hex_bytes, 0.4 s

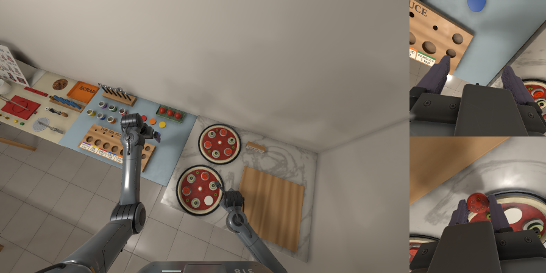R 116 889 -7, 0 100 1, -65 0 -76, 39. L -303 776 293, 0 100 0, 100 0 0, 94. Base. Head 0 68. Camera 1782, 0 93 37, 100 0 0

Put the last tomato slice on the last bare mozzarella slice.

538AC37A880080080096F800800800800800800000800800800800800
